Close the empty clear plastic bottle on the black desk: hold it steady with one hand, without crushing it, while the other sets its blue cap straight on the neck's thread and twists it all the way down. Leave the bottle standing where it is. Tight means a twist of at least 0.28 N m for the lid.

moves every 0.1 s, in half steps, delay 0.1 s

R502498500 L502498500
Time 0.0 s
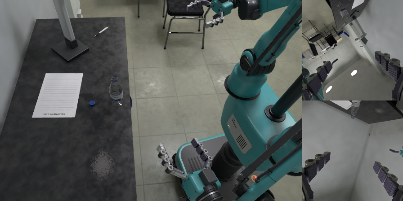C554 R553635459415510449552503415116e622573408 L527650324461509591414463466116e613581313

R496500500504500500500 L502498502498500502500
R486506497508500499460 L499500506497500506500
R467514493518498498460 L497504512493500511500
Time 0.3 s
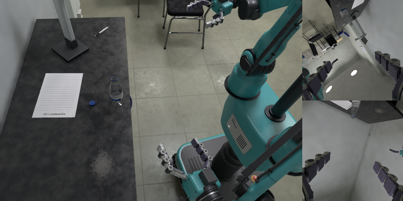C554 R553635459415511449552504415116e622573408 L527650324460509591414462466116e613581313

R445526488530496497460 L494510518488498519500
R427534485541494496500 L490514523481498524500
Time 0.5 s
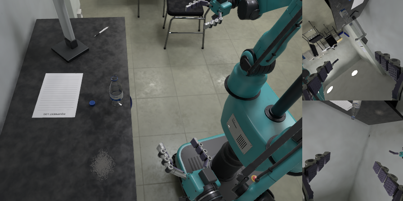C554 R550636459415514449552507415113e623573407 L526651324460509591415459467116e613581313

R415542482549492497460 L487516529479498528500
R410544479553490495475 L487518531477498530500
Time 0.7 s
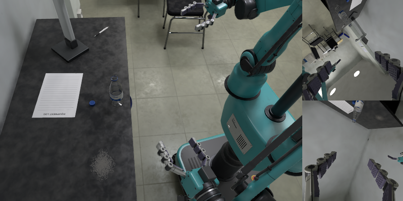C554 R544639457416520449554516417075e625573407 L525652326459511591418452468116e613581314

R408546479553488495500 L487518531477498530500
R408548479553486495500 L487518529477500530500
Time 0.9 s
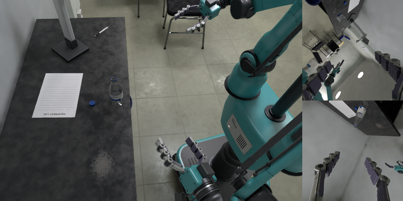C554 R537643456418528450557526422058e627573408 L524654329458513590422444471116e613581315

R408548479553486495500 L487518531477500530500
R408548479553484495500 L487518531475500530500
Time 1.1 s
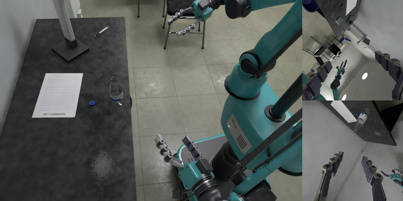C554 R528648454421538451561537430056e627573411 L523656331456515589428435476116e613580316

R408548479553482493500 L487518531475500530500
R408550479551480493500 L487518529475500530500
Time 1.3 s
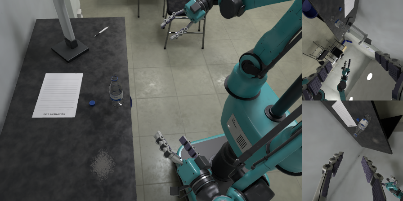C554 R522651453423544453564543437056e627572413 L522657333455517588432429479116e613580317

R408550479551478493500 L487518529475502530500
R408550477549476493500 L487518531475502530500
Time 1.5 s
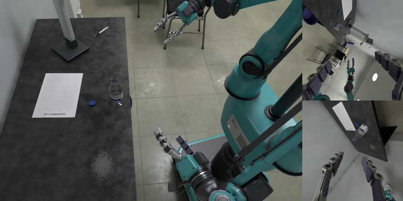C554 R515655451427552455568550446056e625572417 L520659335454519587438423484116e613580318

R408550477549474493500 L487520531475502530500
R410550475547474491500 L489520531475502530500
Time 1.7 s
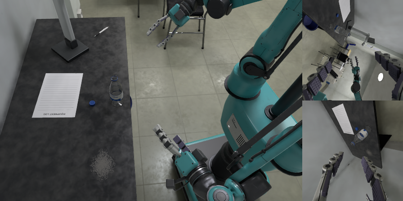C554 R508659449431559457572554458056e622572421 L519660338453521586445417490116e612580319

R410552475545472490500 L487518529475502530500
R410552475545470490500 L487518529475502530500
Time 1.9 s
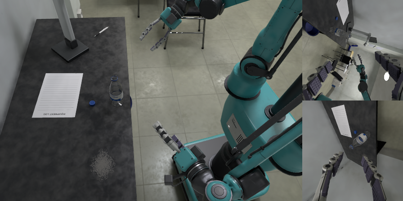C554 R501663448436565460576557470056e617572424 L518662340452523585451413496116e612580320

R410552475543468490500 L487518529475504528500
R412554475541468488500 L487518529473504527500
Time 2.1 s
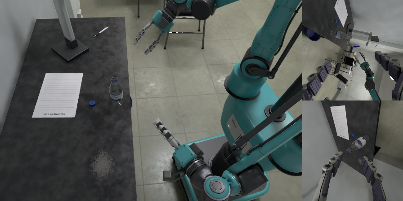C554 R492668445442573464581557487056e610572427 L517664343450525583460408503116e612580321

R412554473541468488500 L487518529473504527500
R414556473539466488500 L489518529473504527500
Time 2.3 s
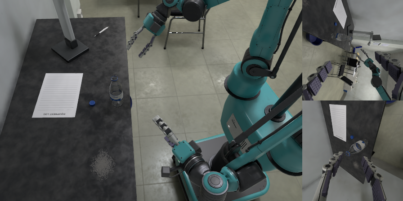C554 R487672444446577467583556496056e603573430 L516665345450526582465407509116e612579322

R414556471538464486500 L487518529473504527500
R416556472536462485500 L487518529473504527500
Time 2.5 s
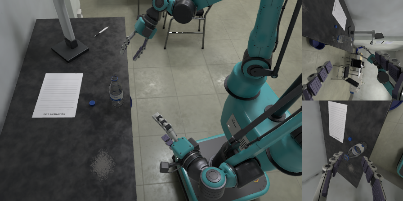C554 R479677441453584471585552513056e595575431 L514667348448529580474405517116e611579323

R416558472536462483500 L487518529473506527500
R419558470534462483500 L487518531473506527500
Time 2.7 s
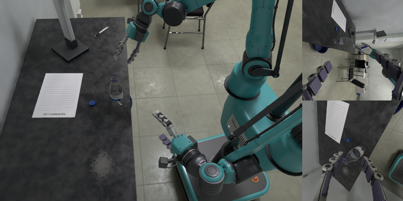C554 R474681440458587474585548523056e587578432 L513669349447530579479405523116e611579324

R421560470534460483500 L487518529473506527500
R421562468532460483500 L487518529473506525500
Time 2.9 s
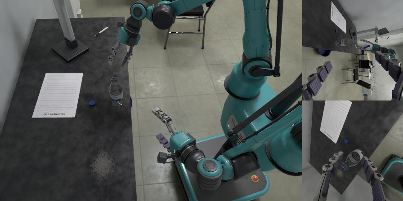C554 R465687437467592479583539539056e578582431 L512671352446533578489406532116e610579325

R423562466530458481500 L489518529473506525500
R425564466528458481500 L487518529471508525500
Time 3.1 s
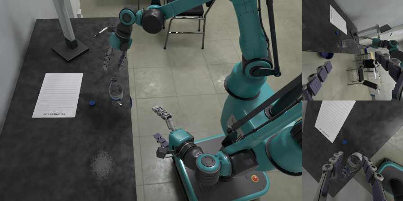C554 R459692435473595484580531551056e570587431 L511672355445534576496408538116e610580326

R427566465526458479500 L487518529471508525500
R429568463524458478500 L487518529471508525500
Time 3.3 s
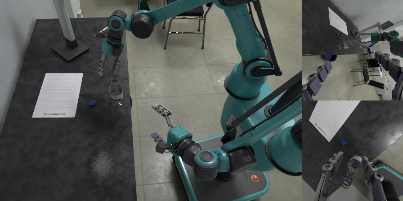C554 R453697432481597488575523562056e562593429 L510674357444536575503411545116e609580327

R432570461522458478500 L489518529471508525500
R436574459520458478500 L489518529471508525500
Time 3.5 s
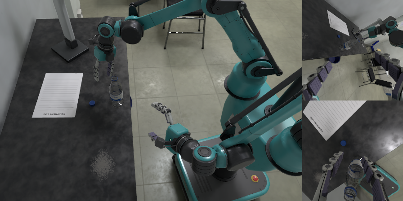C554 R449701430486599491571516569056e553601428 L509675359444538573508414550116e609580329

R438578456518460478500 L489518529472508523500
R444582452514468481500 L487518527474508523500
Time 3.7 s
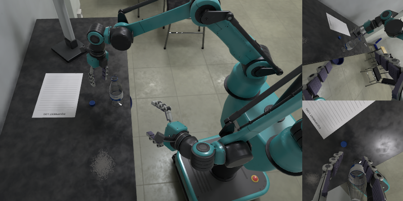C554 R443709427495600496561506579056e546611426 L507677362442540571516420558116e608580330

R451586449509480489500 L489516525476508520500
R465578452 L492512521480508516500
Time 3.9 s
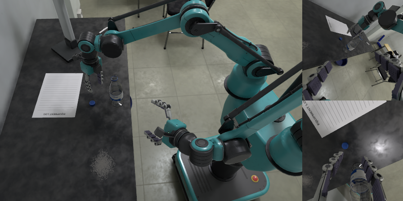C554 R439714424499600499557502582056e540621423 L506679363442541570521424562116e607580331

R478560462 L496508516485506513500
R488538475
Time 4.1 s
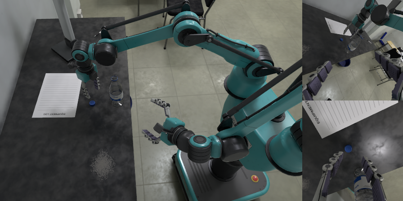C554 R436721420500600500555500584056e537627421 L506680365441542569525429565116e607580332

R495518485
L502498500498500502500
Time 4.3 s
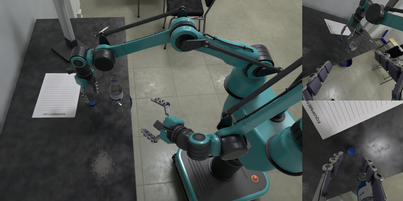C554 R435724418500600500554500584056e537629421 L505680366441543568528431567116e607580332

hold
hold
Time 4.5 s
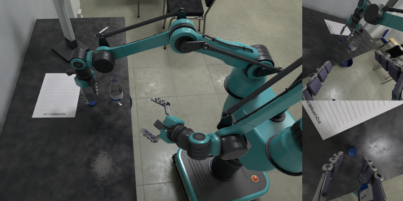C554 R435724418500600500554500584056e536629421 L505680366441543568528431567116e607580332

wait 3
R504492498 L504494498
hold
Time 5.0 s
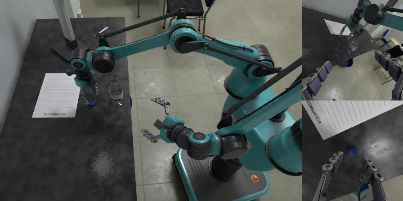C554 R435724418500600500554500584056e536629421 L505680366441543568528432567116e607580332

R504492498
hold
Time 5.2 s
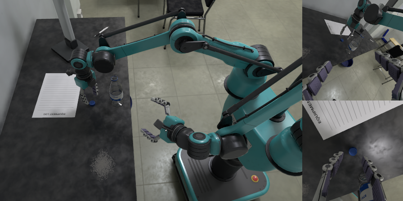C554 R435724418500600500555500584056e537629421 L505680366441543568528432567116e607580332

L502496498
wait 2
R500504500500500500490
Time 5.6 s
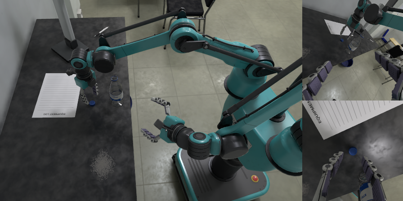C554 R435724418500600500554500584056e537629421 L505680366441543568528432567116e607580332

R498516502
R498532502
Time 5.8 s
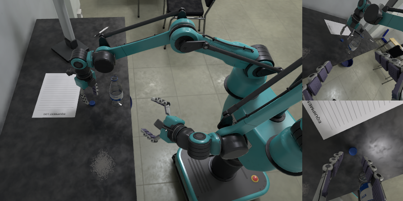C554 R435725418500600500554500584046e536630421 L505680366441543568528432567116e607580332

R498546502
R500550502
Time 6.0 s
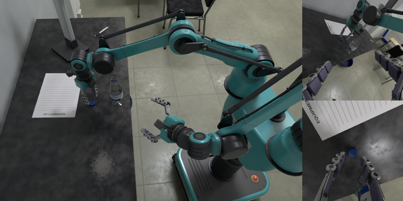C554 R434728418500600500554500584046e536632421 L505680366441543568528432567116e607580332

R500548502
R502536500
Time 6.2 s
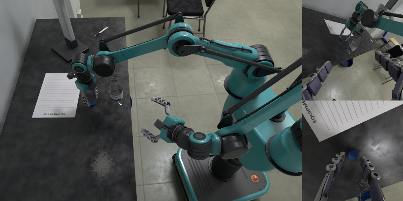C554 R434732418500600500554500584046e535635421 L505680366441543568528432567116e607580332

R502526500
hold
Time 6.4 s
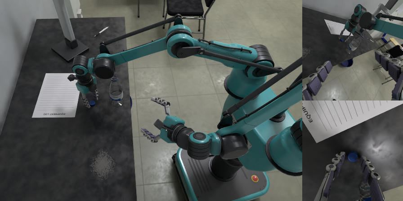C554 R434735418500600500554500584046e534636421 L505680366441543568528432567116e607580332

hold
hold
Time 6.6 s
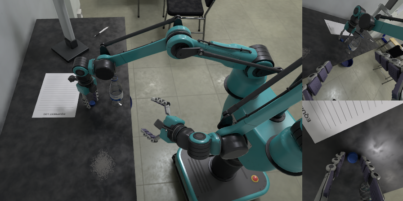C554 R434736418500600500554500584046e534637421 L505680366441543568528432567116e607580332

R502496498500500500474
R502496498
hold
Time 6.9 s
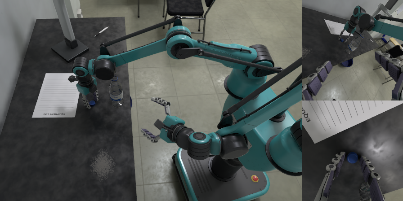C554 R434736418500600500555500584046e534637421 L505680366441543568528432567116e607580332

hold
hold
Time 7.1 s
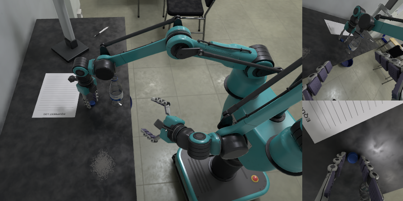C554 R434736418500600500555500584030e534637421 L505680366441543568528432567116e607580332

hold
hold
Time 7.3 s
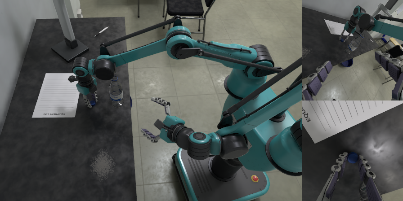C554 R434736418500600500554500584030e534637421 L505680366441543568528432567116e607580332

hold
R502482500500496500500 L499502506498502504500
R502464500500488500500 L494508516493502505500
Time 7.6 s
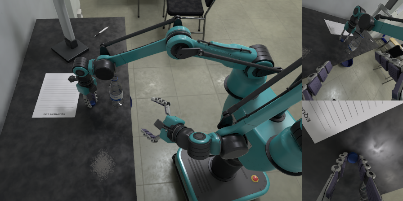C554 R434736418500600500554500584030e534637421 L505680366441543568528432567116e607580332

R504432500500478500500 L485520533485506511500
R506402499500468500500 L477530548478508516500
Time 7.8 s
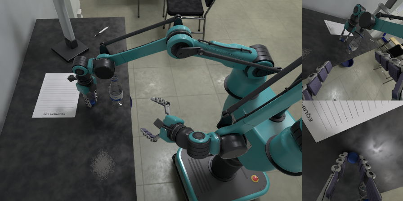C554 R434732418500600500550500586030e535635421 L504681368441544568530434569116e606581333

R512376499500458500500 L472540561472510521500
R516360500500454502500 L471546569470510523500
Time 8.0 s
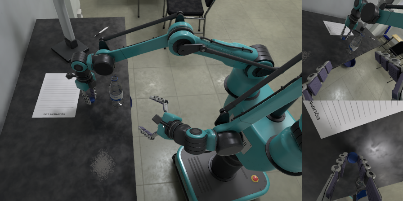C554 R435722418500600500539500592030e536630421 L501685373440545566537443573116e603582334

R524354500500450502500 L473548574470512523500
R530350501500450500500 L473548574468512523500
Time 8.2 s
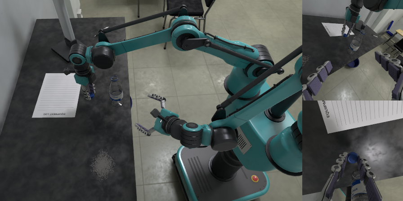C554 R436713418500600499530501596030e539622421 L500688378439547564541449576116e599584337

R540352502500448500500 L473548574468512523500
R550354503500448500500 L471548573468512521500
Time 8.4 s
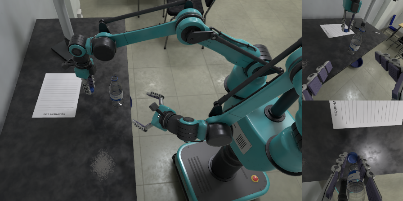C554 R438702419500600499516500599030e543616421 L497692383438548562546458578116e596586340

R564360504500448500500 L469548573468514521500
R578370504500448500500 L469546573466514521500
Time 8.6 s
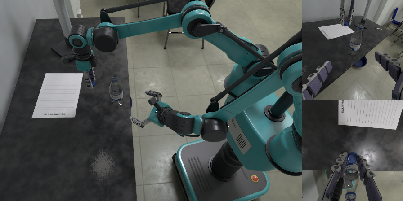C554 R444689419500600499499501600030e548608421 L494697391438550560552470580116e593589344

R598390506502448500500 L465546571466514521500
R610416505502450500500 L463546571466514521500
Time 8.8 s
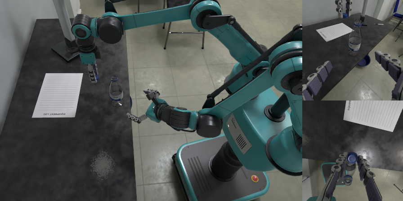C554 R449682419500600500489500599030e554600422 L492700395437552558556478580116e590592348

R610450505500456500500 L461542564470514519500
R598480504500464498500 L464536557472512515500
